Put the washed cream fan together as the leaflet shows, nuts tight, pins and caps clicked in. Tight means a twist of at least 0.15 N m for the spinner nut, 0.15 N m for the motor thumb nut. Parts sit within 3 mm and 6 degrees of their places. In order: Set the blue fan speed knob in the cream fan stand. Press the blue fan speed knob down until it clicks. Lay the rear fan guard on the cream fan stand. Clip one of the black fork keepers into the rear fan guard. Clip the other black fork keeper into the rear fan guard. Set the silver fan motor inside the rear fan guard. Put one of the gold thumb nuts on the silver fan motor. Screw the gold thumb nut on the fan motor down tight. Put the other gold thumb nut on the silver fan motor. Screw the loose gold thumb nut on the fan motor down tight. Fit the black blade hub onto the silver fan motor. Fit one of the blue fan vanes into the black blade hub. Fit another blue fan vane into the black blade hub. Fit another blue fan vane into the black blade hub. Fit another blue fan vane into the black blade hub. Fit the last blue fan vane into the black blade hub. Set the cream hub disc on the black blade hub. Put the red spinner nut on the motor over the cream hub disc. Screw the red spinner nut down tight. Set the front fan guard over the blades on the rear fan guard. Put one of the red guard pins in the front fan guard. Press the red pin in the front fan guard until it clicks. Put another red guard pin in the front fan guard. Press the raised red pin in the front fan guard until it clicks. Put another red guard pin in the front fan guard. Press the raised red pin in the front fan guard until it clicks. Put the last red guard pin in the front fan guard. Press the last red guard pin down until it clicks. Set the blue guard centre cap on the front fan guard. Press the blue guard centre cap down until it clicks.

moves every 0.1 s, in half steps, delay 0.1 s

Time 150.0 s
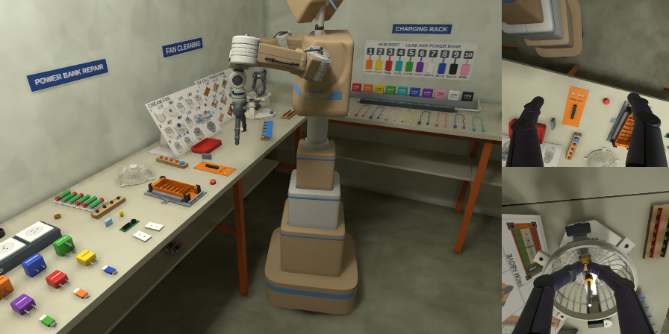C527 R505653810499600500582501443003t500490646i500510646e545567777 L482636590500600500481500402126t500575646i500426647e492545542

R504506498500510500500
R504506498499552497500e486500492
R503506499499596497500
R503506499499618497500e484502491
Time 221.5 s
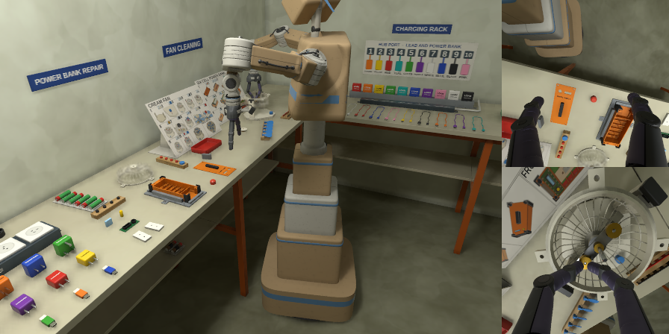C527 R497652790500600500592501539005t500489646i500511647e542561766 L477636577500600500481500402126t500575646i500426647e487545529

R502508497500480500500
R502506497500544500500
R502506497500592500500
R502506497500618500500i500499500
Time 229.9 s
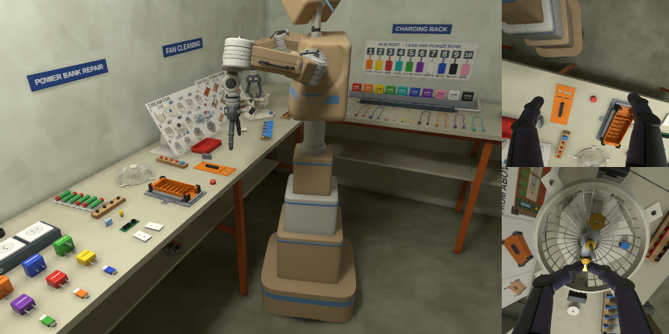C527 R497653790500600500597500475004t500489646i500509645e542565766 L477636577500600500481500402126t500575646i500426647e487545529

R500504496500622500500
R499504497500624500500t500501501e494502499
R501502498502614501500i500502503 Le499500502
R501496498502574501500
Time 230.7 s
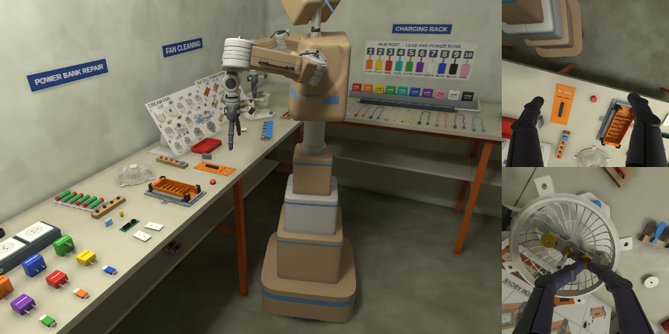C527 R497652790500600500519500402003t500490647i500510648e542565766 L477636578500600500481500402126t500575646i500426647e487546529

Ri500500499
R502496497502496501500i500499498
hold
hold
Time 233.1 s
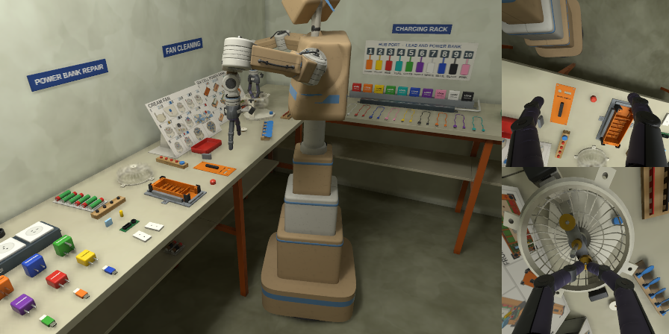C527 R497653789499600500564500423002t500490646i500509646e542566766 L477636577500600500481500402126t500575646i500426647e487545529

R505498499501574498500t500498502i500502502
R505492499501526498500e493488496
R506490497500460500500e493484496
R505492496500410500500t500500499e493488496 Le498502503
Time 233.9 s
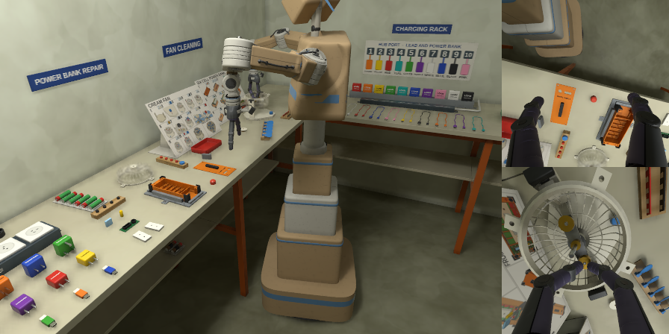C527 R497652789500600500570500429005t500489646i500510647e542563766 L477636577500600500481500402126t500575646i500426647e487545529

R502496497500378500500
R502496497500380500500e492500498
R502496497499380502500
R504496498499386502500e497506498
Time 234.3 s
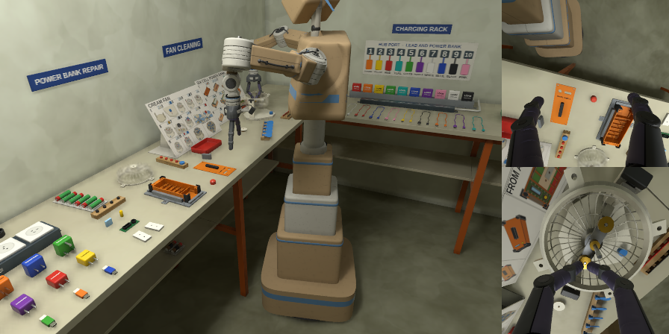C527 R497652790500600500598500518004t500489646i500510647e541561766 L477636577500600500481500402126t500575646i500426647e487545529

R502502497502426501500
R504510498502480501500
R502508497500542500500
R502504497500592500500
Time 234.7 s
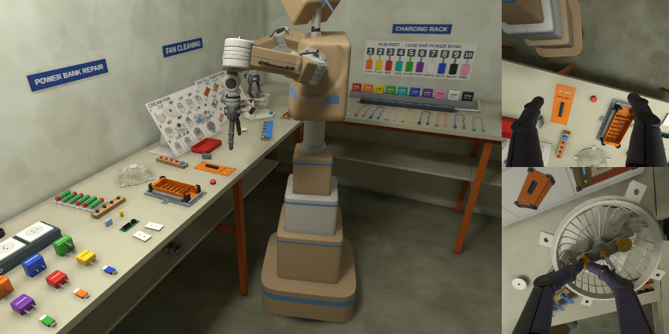C527 R497653790500600500576500565004t500489646i500510646e542562766 L477636577500600500481500402126t500575646i500426647e487545529

R502504497500618500500
R502504497500624500500
R502504497500622500500t500501499i500501501
R502504497500622500500
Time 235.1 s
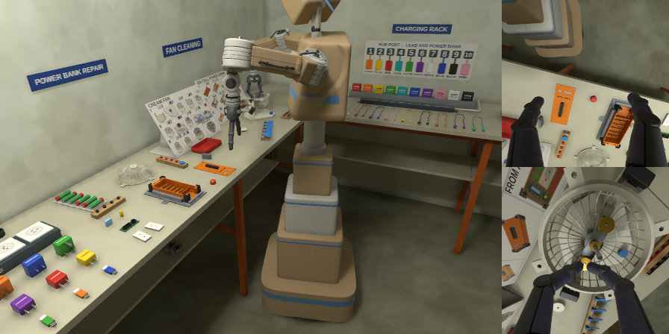C527 R497653790500600500600500497004t500489646i500510646e542564766 L477636577500600500481500402126t500575646i500426647e487546529

R501504498500622500500e493512496
R501504498500624500500e492502498
R503504499500624500500t500502500i500501502
R503502499500614500500e495504497
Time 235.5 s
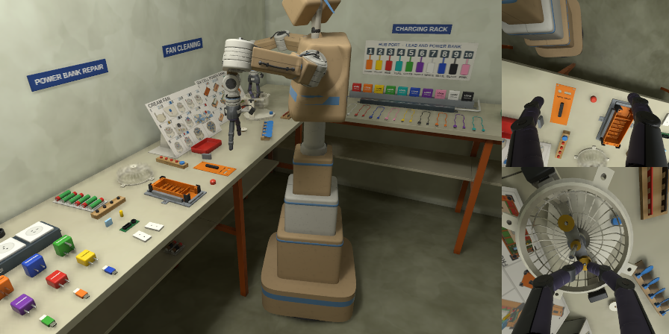C527 R497653789500600500563500422004t500489646i500510646e542566766 L477636577500600500481500402126t500575646i500426647e488546529

R503496499500576500500
R503490499500524500500t500502499
R504490498500460500500t500502499e494486499
R505492496502410501500t500500499
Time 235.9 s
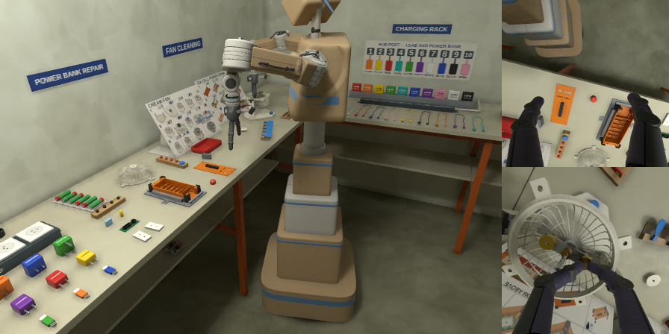C527 R497653790500600499516499401004t500490646i500510647e542566766 L477636578500600500481500402126t500575646i500426647e487546529

R503494495501386503500t500499500i500500499
R502498497500380500500i500499499
R501496498500380500500
R501496498500380500500
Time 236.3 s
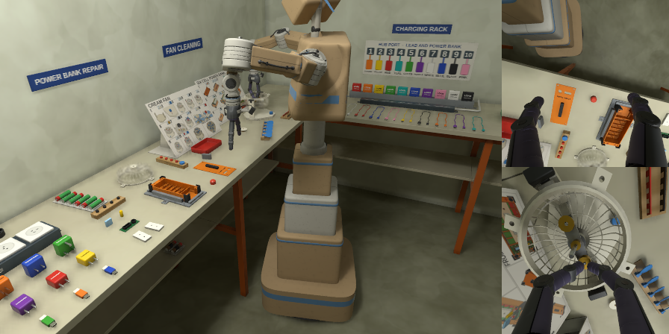C527 R497652789500600500578500437004t500490645i500510647e542563766 L477636577500600500481500402126t500575646i500426647e487546529

R502496497499378502500
R505496496500378500500e496500500
R504496498502380501500
R504498498502388501500
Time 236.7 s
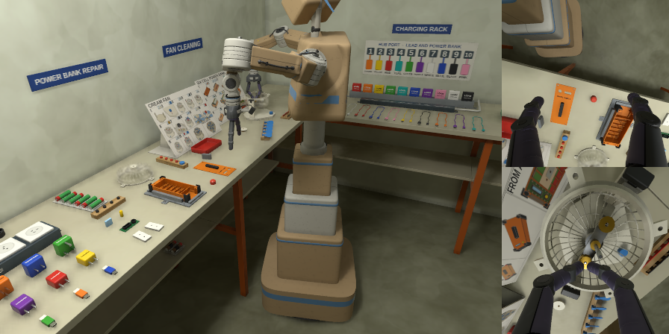C527 R497652789500600500598500519003t500490646i500510647e542561766 L477636577500600500481500402126t500575646i500426647e487546529

R502504497499428502500e493504496
R502508497500480500500
R501506498500544500500
R502504497500592500500
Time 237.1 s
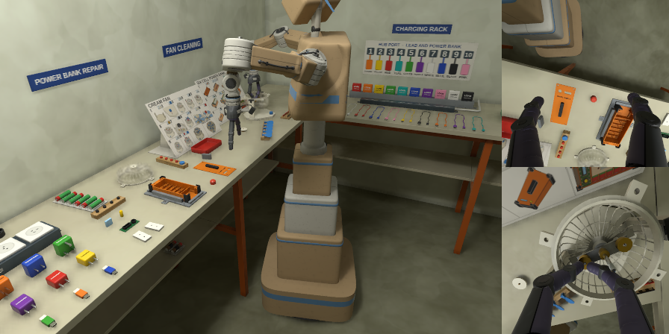C527 R497653790500600500576500566003t500490646i500510646e542561766 L477636577500600500481500402126t500575646i500426647e487545529

R502504497500616500500t500499501
R504504498500624500500
R504504498500624500500
R504504498500622500500
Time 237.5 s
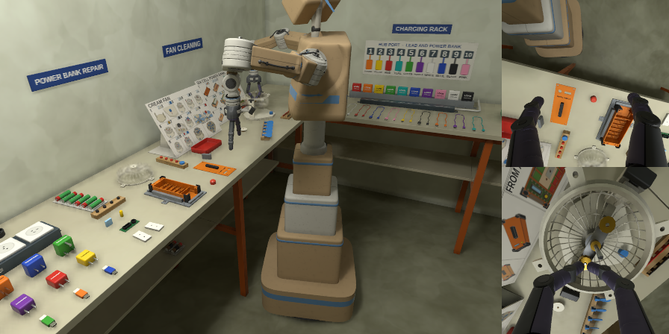C527 R497653789500600500600500509003t500490645i500510646e542564766 L477636577500600500481500402126t500575646i500426647e487545529

R504504498500624500500
R504504498498626499500t500498501i500501501e490508497
R504504498498624499500
R505504499501616498500e494500494
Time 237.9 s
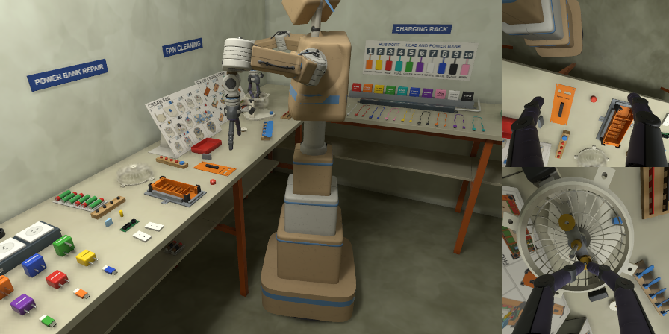C527 R497653789500600500563500422002t500490646i500509646e542566766 L477636577500600500481500402126t500575646i500426647e487545529

R505498499501578498500
R505492499498522499500
R505490499498460499500t500498501i500502501
R504492498500410500500i500501500
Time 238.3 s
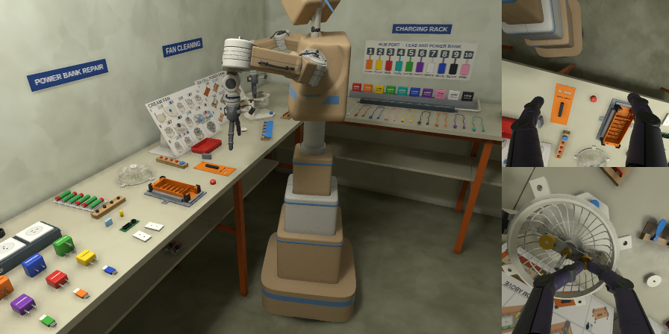C527 R497653789500600500515500401003t500490646i500510647e542565766 L477636577500600500481500402126t500575646i500426647e487546529

R502494497502384501500t500501500i500500499
R502494497499380502500i500499500
R502496497500378500500
R502496497500378500500
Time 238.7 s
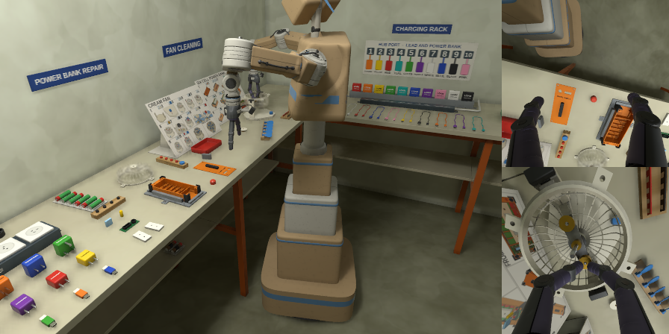C527 R497652790500600500578500437004t500489646i500510646e542563766 L477636577500600500481500402126t500575646i500426647e487546529

R502496497500378500500
R502496497499380502500
R504496498501378503500e498496496
R504496498501388503500
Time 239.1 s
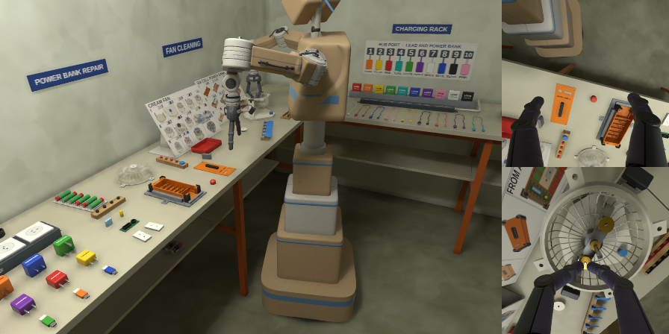C527 R497652790501600500600499508003t500490646i500510647e541561766 L477636577500600500481500402126t500575646i500426647e487546529

R504498498500428500500
R502498497500472500500
R502496497
hold
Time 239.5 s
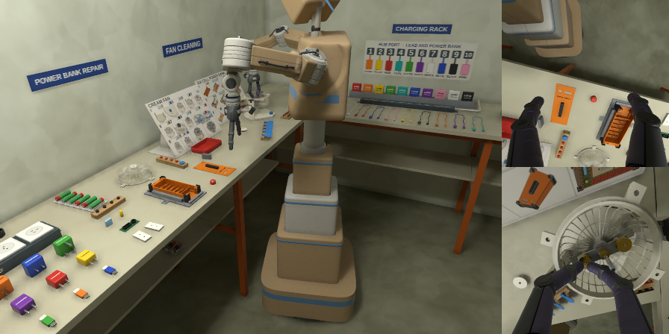C527 R497652790500600500575500566003t500490646i500510647e542560766 L477636577500600500481500402126t500575646i500426647e487545529

hold
R502504497
R501510498502508501500
R501508498502548501500
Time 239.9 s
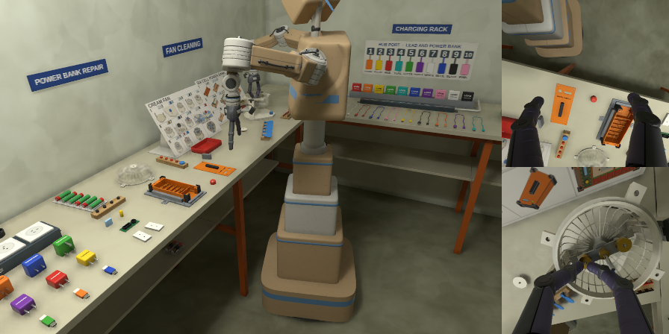C527 R497653790500600500575500566003t500490646i500510647e542560766 L477636577500600500481500402126t500575646i500426647e487545529

R501506498500592500500i500501500
R502506497498618499500t500500499
R502504497500620500500
R504504498500622500500i500501501
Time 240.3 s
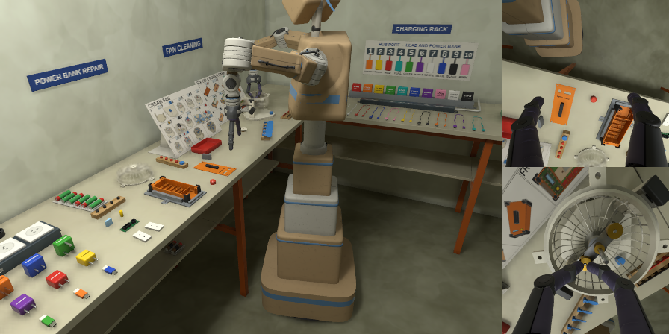C527 R497653790500600500598500519003t500489646i500510646e541563766 L477636577500600500481500402126t500575646i500426647e487545529

R504504498500622500500
R502504497500624500500i500502502
R502504497500622500500t500501500
R502504497500624500500e496504495
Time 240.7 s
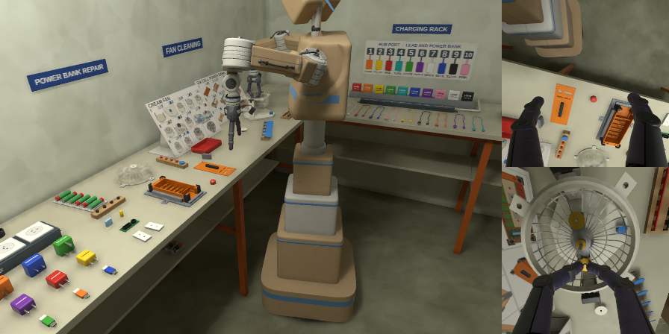C527 R497653790500600500579500438004t500489646i500509645e542566766 L477636577500600500481500402126t500575646i500426647e487545529

R501502498500616500500i500502503
R501496498500576500500i500503503
R501490498502524501500e499490502
R502490497502458501500i500503502e500482500
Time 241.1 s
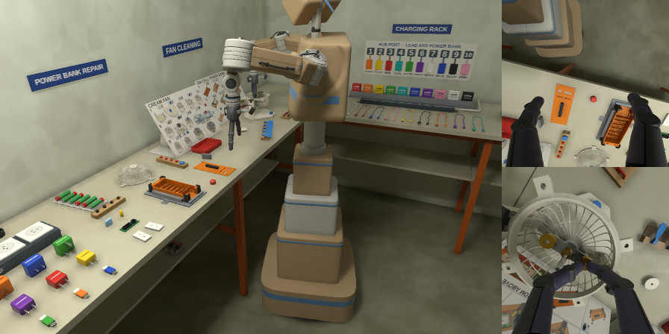C527 R497653790500600500516500401003t500489646i500509647e542566766 L477636577500600500481500402126t500575646i500426647e487546529

R504492498500408500500e495484497
R504494498500386500500i500499499
R502496497500382500500
R502496497500380500500
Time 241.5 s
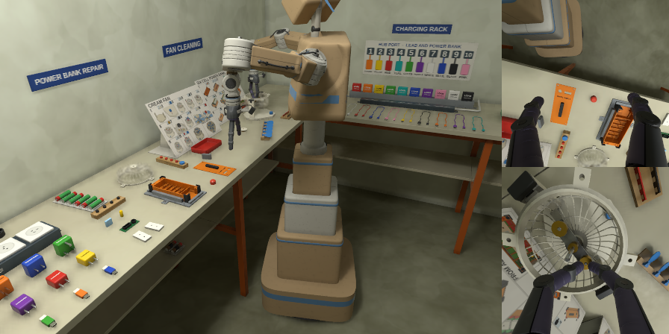C527 R497652790500600500554500416005t500490646i500512648e542563766 L477636578500600500481500402126t500575646i500426647e487546529

R504496498500380500500
R502496497500376500500
R502496497500380500500e494502499
R502496497500382500500
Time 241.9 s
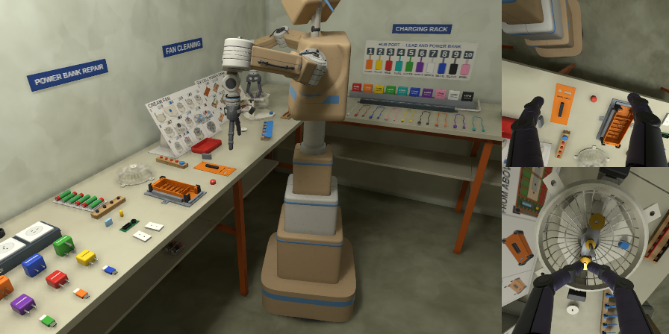C527 R497652790500600500600500498004t500490646i500510647e542561766 L477636578500600500481500402126t500575646i500426647e487545529

R504498498500388500500
R502502497500426500500
R504510498500480500500
R504508498500544500500
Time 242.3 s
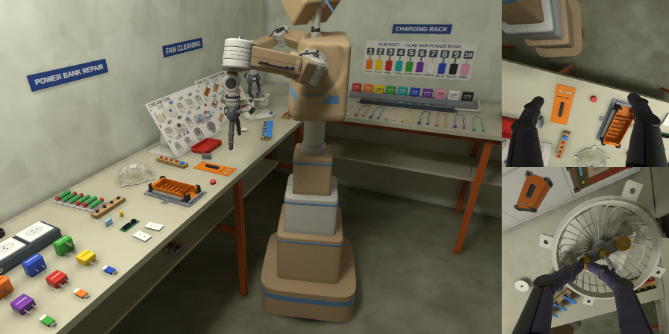C527 R497652790500600500578500562004t500490646i500510647e541560766 L477636578500600500481500402126t500575646i500426647e487546529

R502506497500592500500
R504506498500618500500
R504506498500624500500
R504506498500624500500t500499501
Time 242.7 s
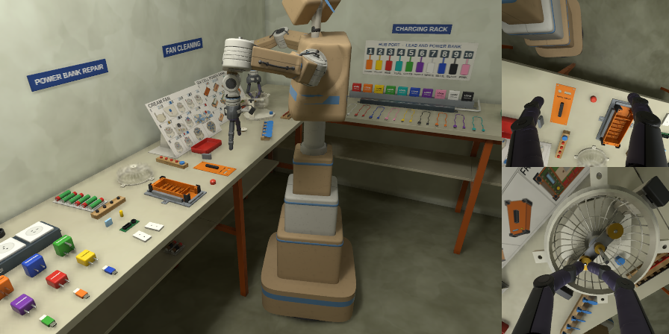C527 R497653790500600500598500520004t500490646i500510646e541563766 L477636577500600500481500402126t500575646i500426647e487546529

R504506498500622500500
R504506498500624500500
R503506499500624500500
R503506499500626500500e494504494
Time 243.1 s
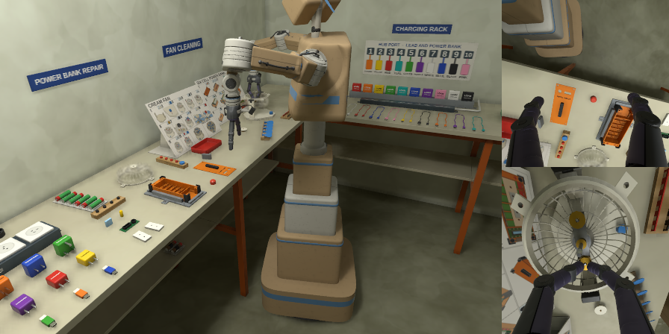C527 R497653790500600500579500439003t500490646i500510646e542566766 L477636577500600500481500402126t500575646i500426647e487546529

R504504498500616500500t500498501
R504498498500578500500
R504492498500526500500i500500501e498492499
R504490500500460500500e495484497
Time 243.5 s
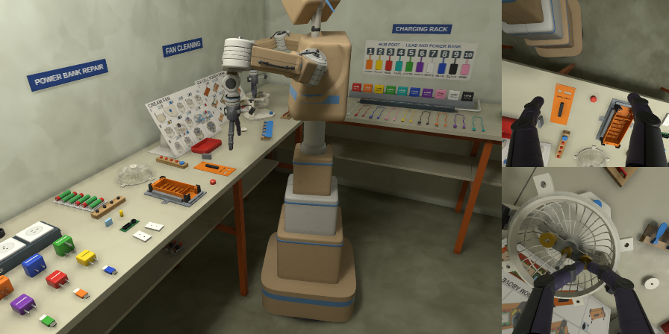C527 R497653789500600500516500401003t500490646i500510647e542566766 L477636577500600500481500402126t500575646i500426647e487546529

R504492498500410500500e493484496
R502494497500384500500t500501499i500500499e490490497
R503496495500380500500
R502496497500380500500
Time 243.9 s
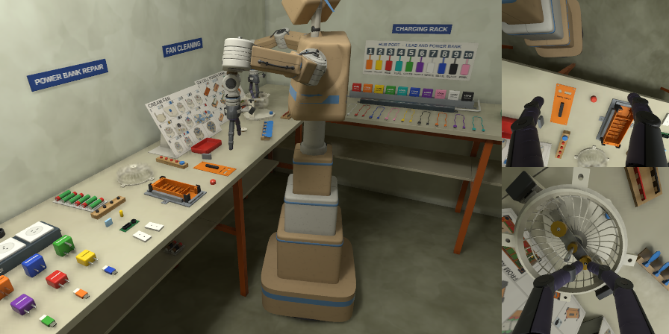C527 R497652790500600500562500422005t500489647i500510647e542563766 L477636577500600500481500402126t500575646i500426647e487546529

R504496498500380500500
R502496497500378500500
R502496497502378501500e497502498
R502496497500378500500
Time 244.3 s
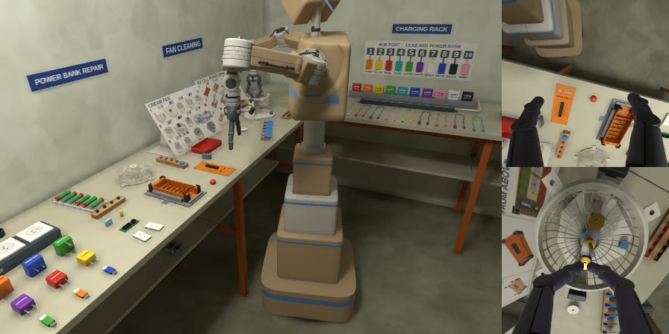C527 R497652790500600500599500486004t500490646i500510646e542561766 L477636578500600500481500402126t500575646i500426647e487545529

R505498499500388500500
R501504498500426500500
R502510497500478500500e491518499
R502506497500544500500e495526501
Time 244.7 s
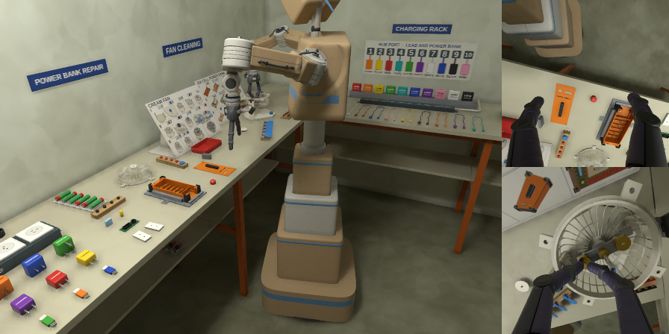C527 R497653790500600500578500562004t500490646i500510646e541561766 L477636578500600500481500402126t500575646i500426647e487545529

R504504498500592500500t500499501
R504504498500616500500
R504504498500622500500i500500501
R505504499500622500500
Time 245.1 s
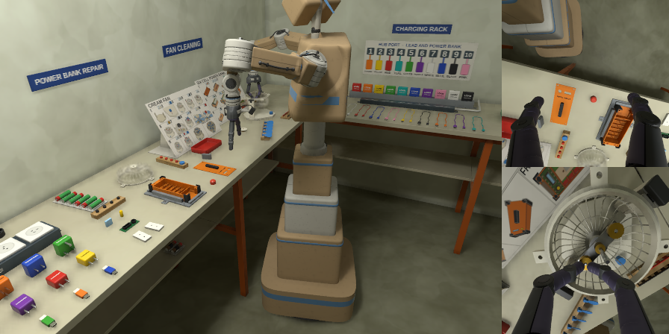C527 R497653790500600500596500530003t500490645i500510646e542564766 L477636577500600500481500402126t500575646i500426647e488546529

R505504499500626500500
R505504499500624500500t500498501i500500501e494508499
R504504498500626500500e492500498
R504506498500624500500t500498501
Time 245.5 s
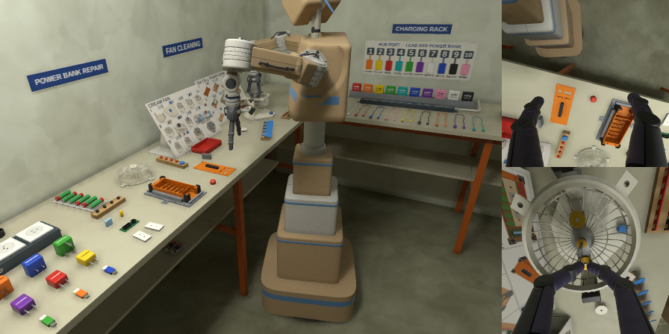C527 R497653790499600500579501438003t500490646i500510646e543567767 L477636577500600500481500402126t500575646i500426647e487546529

R504504498500616500500i500501501e496502495
R504498500498576499500
R504492500498526499500t500492501i500508501
R505490499500476500500t500484501i500517501
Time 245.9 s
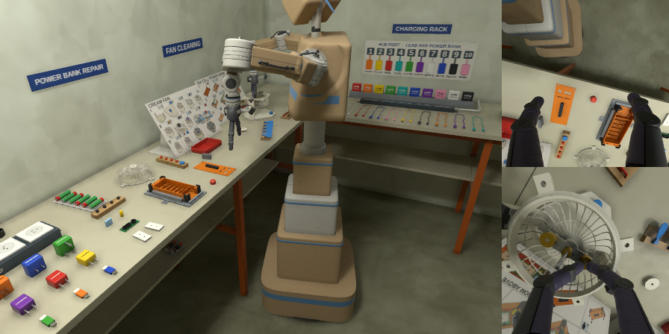C527 R497653789500600501520501402003t500490646i500509646e542566766 L477636577500600500481500402126t500575646i500426647e487546529

R503492495500440500500t500488500i500515500
R503494495500424500500t500494499i500508499
R502496497500420500500i500503499
R502496497500418500500
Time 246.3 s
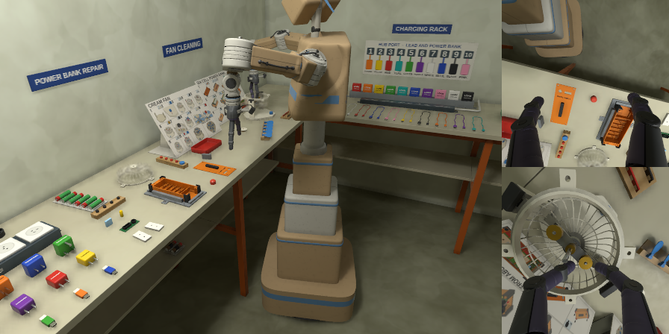C527 R497652790500600500541500409030t500476647i500522647e542565767 L477636578500600500481500402126t500575646i500426647e487546529

R502496497500418500500
R504496498502418501500
R502496497502418501500i500499500
R502496497500420500500
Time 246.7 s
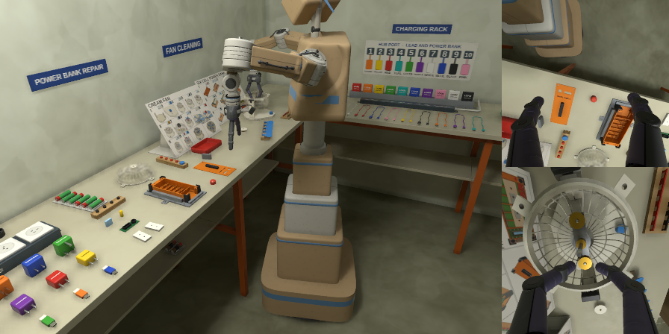C527 R497652790500600500589500454030t500477646i500523646e542563766 L477636578500600500481500402126t500575646i500426647e487546529

R502496497500424500500
R501496498500450500500
hold
hold
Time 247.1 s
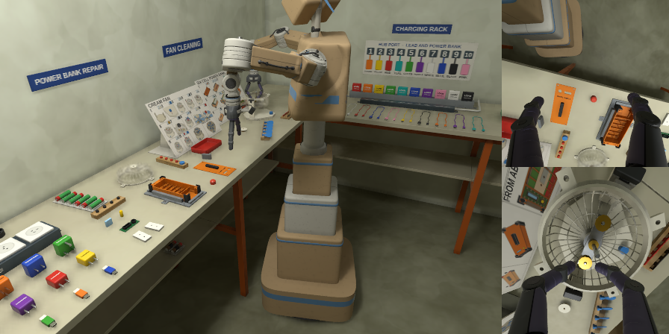C527 R497652790500600500600500502029t500477646i500523646e542562766 L477636577500600500481500402126t500575646i500426647e487546529

hold
R504500498
R502504497500504500500
R502508497
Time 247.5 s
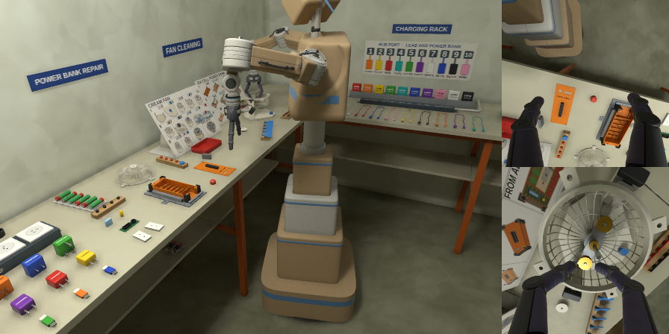C527 R497653790500600500600500503029t500477646i500522646e542562766 L477636577500600500481500402126t500575646i500426647e487546529

R502508497502504501500
R502508497
R502506497499504502500t500506500i500495500
R502502497t500503499i500496499
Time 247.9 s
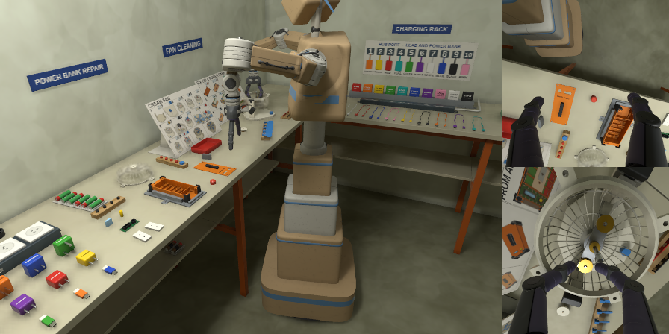C527 R497655790500600501600500500029t500477646i500522646e542563766 L477636577500600500481500402126t500575646i500426647e487546529

Rt500513496i500481494
Rt500504500i500496500
R502496497t500501500i500497500
Rt500513495i500480492
Rt500525487i500463479
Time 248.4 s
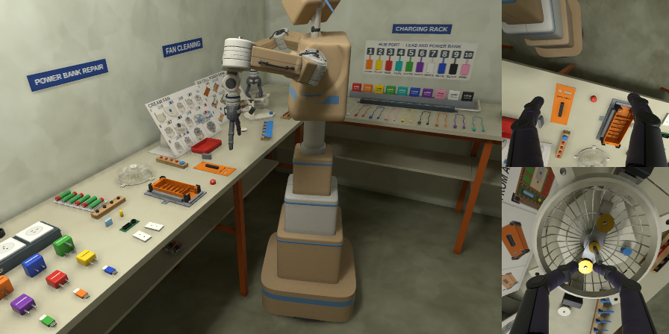C527 R497656790500600500600500499021t500481646i500519646e542564766 L477636577500600500481500402126t500575646i500426647e487546529

Rt500530483i500458472
Rt500529484i500459473
R502496497t500529484i500459473
Ri500459474
